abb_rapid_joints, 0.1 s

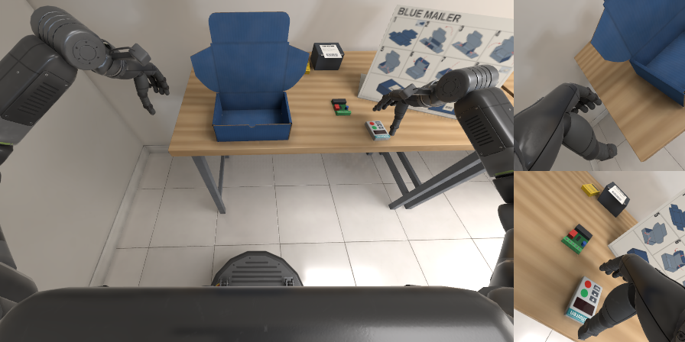R joints 50 58 -33 84 61 -68 7, 567 -433 921, 1 0 -100, 100 7 1, 96, tips 15 -12 123, 21 104 125, 4 106 125, -13 106 122, -28 102 104. L joints 74 56 -56 101 64 -78 31, 546 284 1014, 0 0 -100, -99 14 0, 73, tips 15 -3 124, 21 -91 126, 4 -91 125, -12 -91 122, -27 -92 108. Torso joints 280. Base. Head 0 55. Camera 89 -1 1355, 53 0 -85, 0 -100 0
T_ROB_R: MoveAbsJ [49.6,58.1,-32.5,83.8,61.5,-67.8,7.4], vmax, fine, tool0;
T_ROB_R: g_MoveTo 96.0;
T_ROB_R: Set_thumb [14.8,-11.9,123.1];
T_ROB_R: Set_index [20.8,104.3,124.7];
T_ROB_R: Set_middle [4.1,105.9,125.2];
T_ROB_R: Set_ring [-12.7,106.5,121.8];
T_ROB_R: Set_little [-27.8,101.7,103.7];
T_ROB_L: MoveAbsJ [74.5,56.1,-55.7,101.2,63.8,-78.3,31.2], vmax, fine, tool0;
T_ROB_L: g_MoveTo 72.7;
T_ROB_L: Set_thumb [15.2,-3.0,124.4];
T_ROB_L: Set_index [20.9,-90.6,125.8];
T_ROB_L: Set_middle [3.8,-90.8,125.3];
T_ROB_L: Set_ring [-12.3,-91.2,121.6];
T_ROB_L: Set_little [-27.4,-92.3,108.0];
Set_torso [279.5];
Set_base [0.0,0.0,0.0];
Set_head [-0.1,55.0];

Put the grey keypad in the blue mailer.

T_ROB_R: MoveAbsJ [46.7,57.5,-32.9,83.4,59.4,-64.8,9.2], vmax, fine, tool0;
T_ROB_R: Set_thumb [14.9,-11.9,123.3];
T_ROB_R: Set_index [20.8,105.9,124.5];
T_ROB_R: Set_middle [4.1,106.1,125.2];
T_ROB_R: Set_ring [-12.6,105.7,121.8];
T_ROB_R: Set_little [-28.4,103.9,102.2];
T_ROB_L: g_MoveTo 72.9;
T_ROB_L: Set_thumb [15.5,-3.0,124.3];
T_ROB_L: Set_index [20.8,-90.8,125.8];
T_ROB_L: Set_middle [3.8,-91.0,125.3];
T_ROB_L: Set_ring [-12.2,-91.4,121.6];
T_ROB_L: Set_little [-27.4,-92.6,108.5];
Set_base [0.1,0.0,0.0];
